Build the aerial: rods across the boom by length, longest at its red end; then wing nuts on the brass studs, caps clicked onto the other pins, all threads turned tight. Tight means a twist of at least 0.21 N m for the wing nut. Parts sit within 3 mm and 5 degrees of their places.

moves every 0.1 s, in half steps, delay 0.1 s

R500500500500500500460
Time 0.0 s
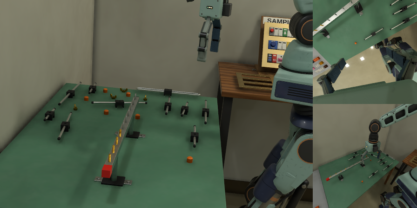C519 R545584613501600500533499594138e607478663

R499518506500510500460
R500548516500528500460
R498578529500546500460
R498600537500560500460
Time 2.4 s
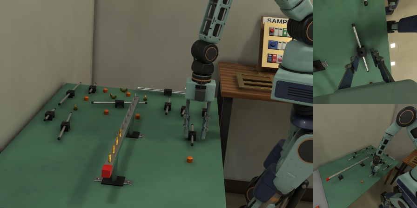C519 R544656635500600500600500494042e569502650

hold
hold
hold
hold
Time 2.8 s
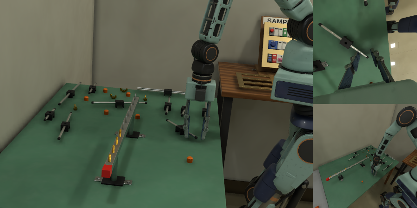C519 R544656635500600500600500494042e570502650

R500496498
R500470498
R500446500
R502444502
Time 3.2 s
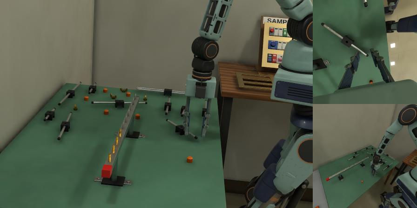C519 R544650635500600500600500494042e574498652

R502458500e526474523
R500476498e514486517
Re503496505
hold
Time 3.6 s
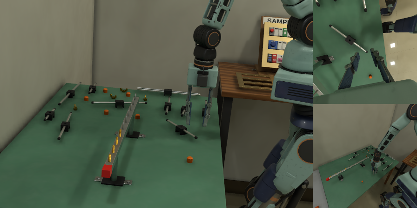C519 R544644635500600500600500494042e578494655

R500500500500498500500
R500500500
R497500503500496500500
R485502518500476500500
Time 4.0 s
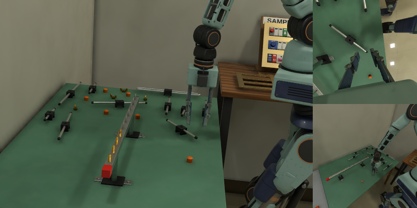C519 R544644635500600500600500496042e577494655

R473502535500454500500
R462500551500436500500
R457500557502428500500
R465500547502442500500
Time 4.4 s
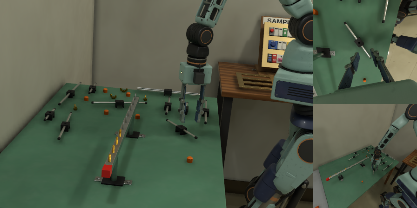C519 R536644645500600500592500538042e573496666

R478500529500462500500
R488500513500482500500
hold
hold
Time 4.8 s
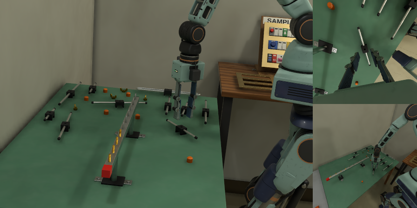C519 R533644648500600500584500554042e572497670

R500500500500500500500
hold
hold
R500528502500498500500
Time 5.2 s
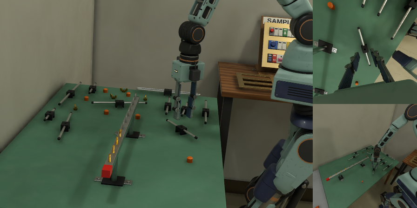C519 R533644648500600500584500554042e572497670

R499556504500496500500
R499560504500496500500
R500542502
R502522500
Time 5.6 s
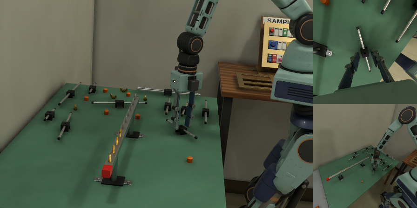C519 R533655649500600500583500556042e565504668

hold
hold
hold
R500500500500500500460
R500500500500500500460
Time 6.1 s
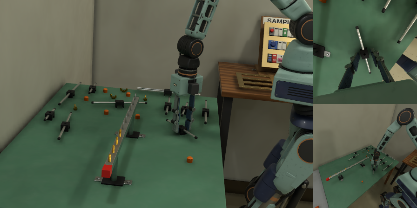C519 R533656649500600500583500556042e564505667

R500500500500500500460
hold
hold
hold
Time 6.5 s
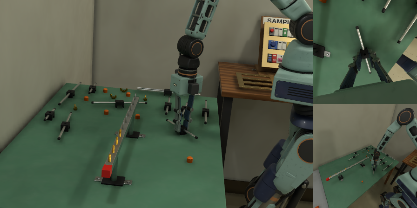C519 R533656649500600500583500556025e564505667

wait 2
R495472497500498500500
R486442491500492500500e531468522
R471418478500482500500e535466527
R453410465500472500500e529472522
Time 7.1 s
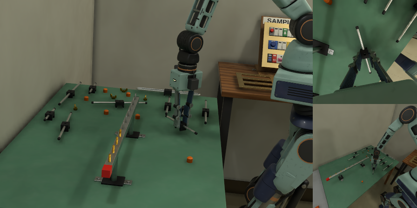C519 R531648648500600500580500560025e570500671

R439412454500466500500e518484515
R431420448500460498500
R424430441500456498500
R417440438500452500500
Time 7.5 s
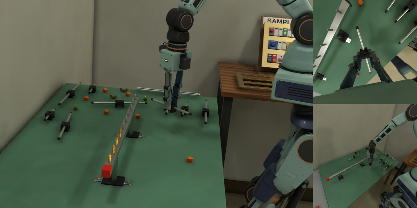C519 R517629638500600500561500579025e571499672

R412452433500450500500
R411466431500448500500
R414484437500450502500
R424498443498456502500
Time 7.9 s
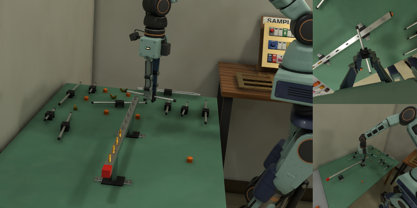C519 R499619623501600500527499596025e560510667

R446508459498470502500
R466512475498480502500
R485508489
R495504497500498502500
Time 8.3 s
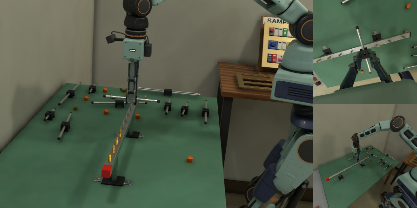C519 R489621616501600500508500600025e555517663

hold
hold
R500520500
R498540500
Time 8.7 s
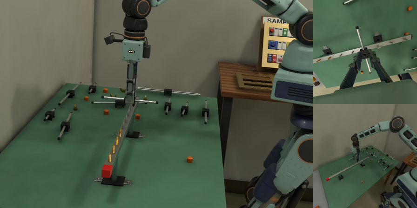C519 R488621616500600500507500600025e555519663

R498544500500502500500
R498534500
R500532502e491518506
R502534502
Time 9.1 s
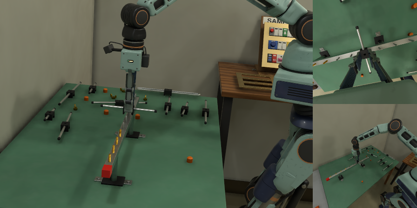C519 R488630616500600500508500600025e552523663

R500520500
hold
hold
hold
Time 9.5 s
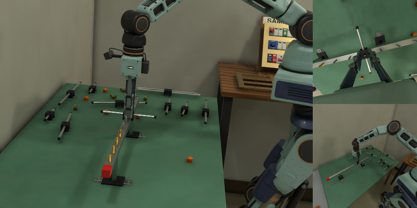C519 R488633616500600500508500600025e552524663

R500504500500500500513
hold
hold
hold
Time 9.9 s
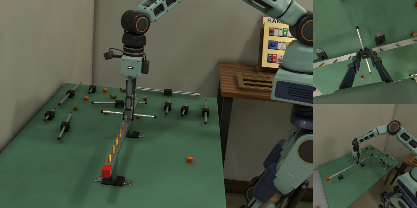C519 R488633616500600500508500600037e552524663

hold
hold
R500480502
R500458502
R500452500
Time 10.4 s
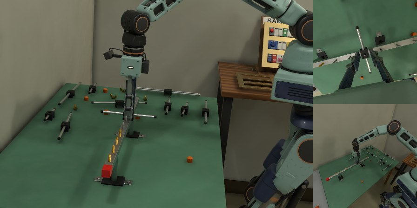C519 R488631616500600500508500600038e553522663

R500466498
R500482500
R500494500
hold
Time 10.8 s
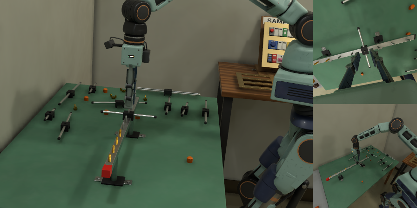C519 R488624616500600500508500600038e554520663

hold
B504500504
B515502516
B531504533
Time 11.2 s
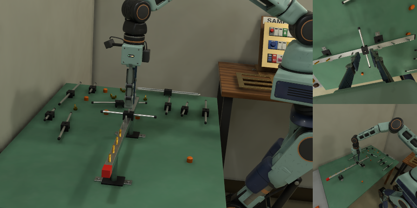C519 R487624614500600500506500600038e552520662

B544507547
B552508556
B554508558
B549507553
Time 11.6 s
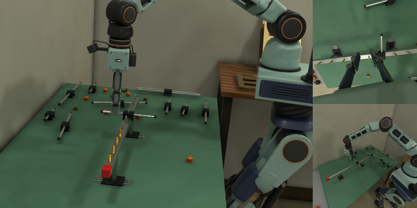C519 R475624593500600500490500599038e532520652

B539506542
B525504527
B510502511
hold
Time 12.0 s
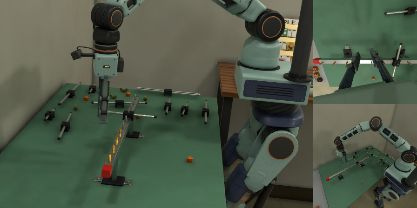C519 R470625581500600501481499598038e522520644

hold
hold
hold
hold
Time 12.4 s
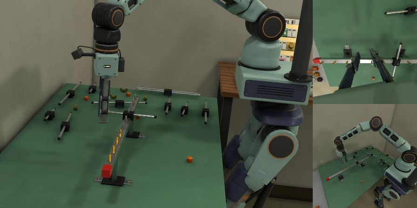C519 R471624582500600500481500598038e522520645

R495502534500492500504
R487506570500484500500
R480508605500478500500
R479510619500472500500
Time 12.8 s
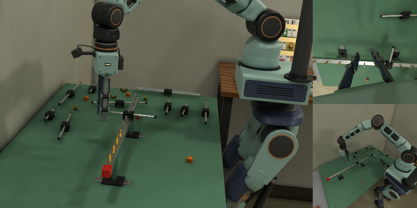C519 R468625595499600500471500596042e522516654

R479512628502470500500
R479510628502470500500e498492586
R477512628500470498500
R477512630500470498500
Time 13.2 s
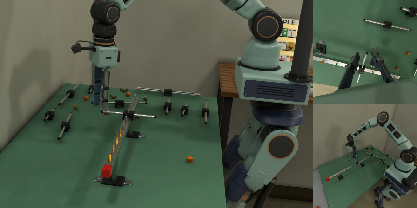C519 R463628623500600500450500587042e522514673

R479512628502470500500
R477512628502470500500
R478514626502470500500
R479516628502470500500e508516576
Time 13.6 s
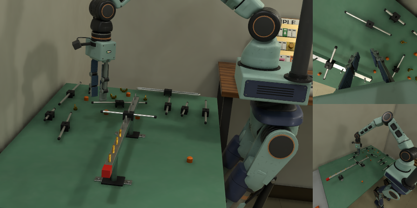C519 R458631651500600500432500573042e524515689

R479514628500470500500e508522576
R477514628500470500500e510526572
R478514624502472500500e510528563
R476516626502470500500
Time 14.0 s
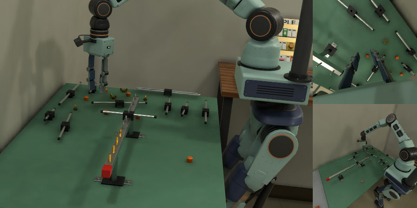C519 R454634678500600500417500556042e526520705

R476516626500470500500
R477516628502470500500
R478516626502470502500
R478518626502470502500
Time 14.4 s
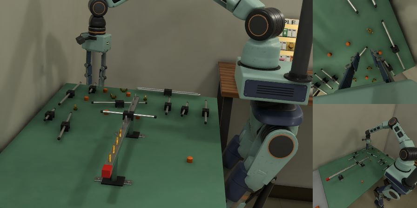C519 R449637706500600500407500536042e528529717

R476518626500470502500e504560544
R476518624500470502500e496566536
R477518618502472502500e491568523
R478516605502474502500
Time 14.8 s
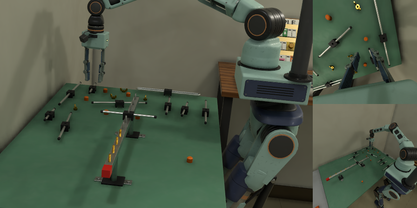C519 R444641733500600499401500515042e527544724

R486512577502480502500
R491506551502488502500
R495502522502494500500
hold
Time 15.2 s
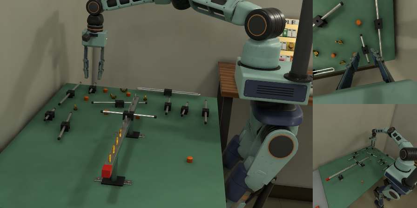C519 R442643746500600499400500505042e525553724

hold
hold
R498530500500502502500
R498558502500504502500
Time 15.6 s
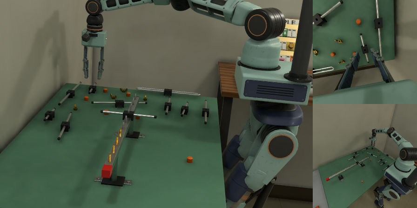C519 R442646746500600500400500505042e524554724

R498560500
R498542500
R500522500
hold
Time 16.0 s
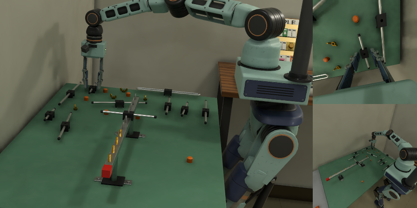C519 R442656746500600500400500506042e523560723

R500500500
R500500500
R500500500500500500460
R500500500500500500460
R500500500500500500461
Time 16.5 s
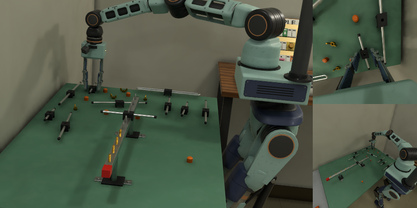C519 R442656746500600500400500506034e523560723

hold
hold
hold
R507474484500508500500
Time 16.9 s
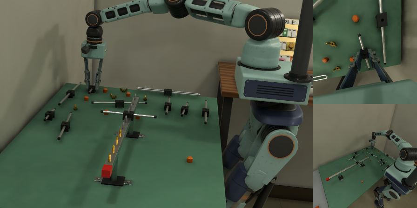C519 R442656746500600500400500506025e523560723

R517446466500516500500
R531432438500528500500
R544436412498538498500e537396508
R549444399498544498500e534402495
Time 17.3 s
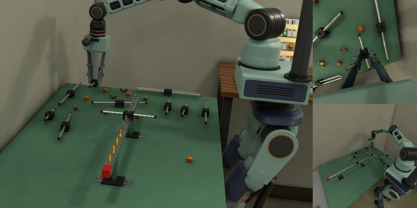C519 R448643733499600501403499526025e530539726

R551450395498548498500e528406479
R552456390498548498500e521414467
R551460386498550498500e520420459
R551466388498550498500
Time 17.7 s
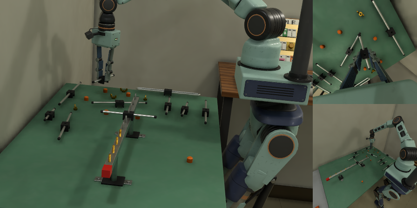C519 R459633710499600501419498558025e536519719

R551468388498550498500
R553470386498550498500
R551472386498550498500
R553474386498550498500
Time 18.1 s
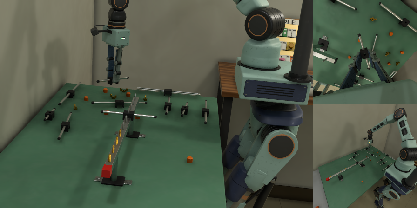C519 R470626685499600501446499584025e539504705

R551478386498550498500
R552480384498552498500e514462433
R552484384498552500500e514468435
R548488391498548500500
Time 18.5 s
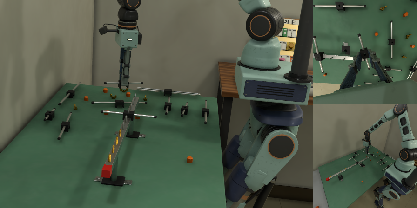C519 R482622660499600501482499598025e543495690

R544492404500542498500
R532498430498532498500
R519500457498520500500
R510500481498510500500
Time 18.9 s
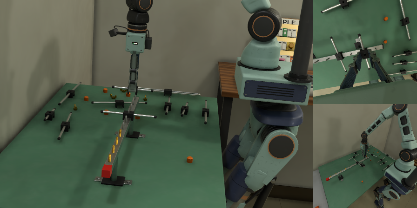C519 R489621644499600501506499600025e544492680

hold
hold
hold
R500518500
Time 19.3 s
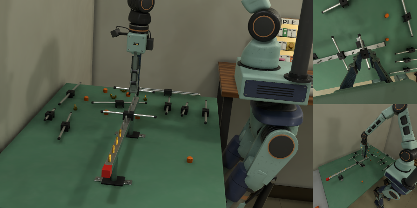C519 R489621644499600500508500600025e545492680

R500538500
R500542500
R500534500
R500530502
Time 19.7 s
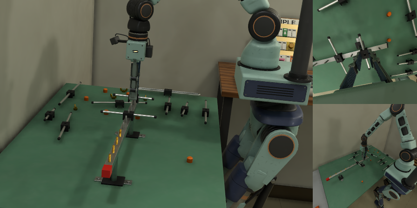C519 R489629644500600500508500600025e540495679

R500530500
R500520500
hold
hold
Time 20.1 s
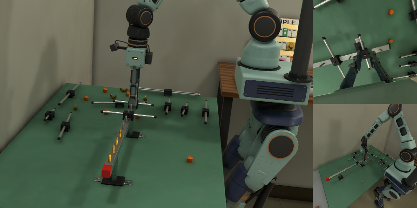C519 R490633644500600500508500600025e538497678

R500502500500500500513
hold
hold
hold
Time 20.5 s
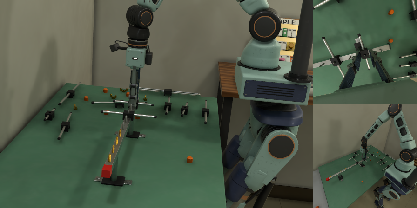C519 R489633644500600500508500600038e537497678

R500500500
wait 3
R497476503500498500504
R492456510502494500500
R474454532502482500500
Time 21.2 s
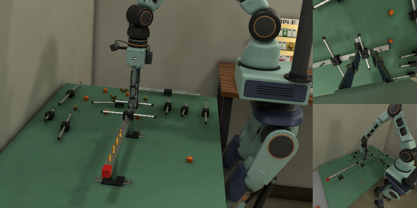C519 R489630644499600500506500600041e540495679

R453468557502468498500e498508548
R434486582503458497500e482526559
R426502590504452499500
R424514592504448501500
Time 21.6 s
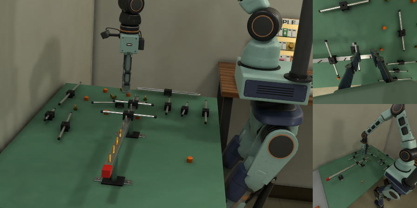C519 R478624658500600502481498598042e537499690

R424518594504448501500
R423522595504448501500
R422524593504448501500
R424528592503448503500
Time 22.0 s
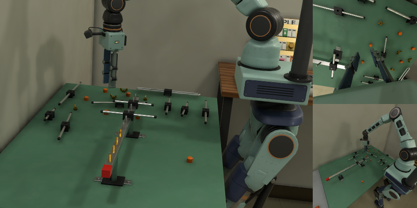C519 R461628678499600504445496583042e531512702

R426528590503448503500
R424530592505448503500
R422532591505448505500
R423532589503450505500
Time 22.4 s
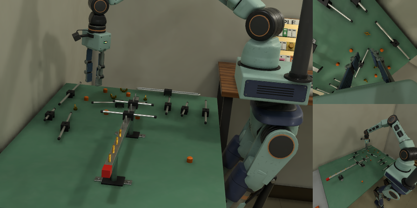C519 R445635699496600505418494556042e525528710

R423528587503450505500
R426528582503452505500
R433524570503458505500
R452518552503468505500
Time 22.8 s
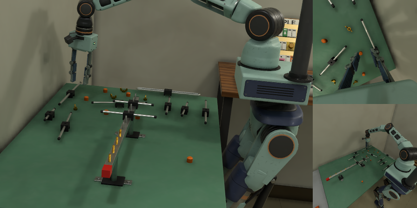C519 R429641718493600503403492524042e518548712

R468510532503480503500
R480502513501490504500
R492500502
hold
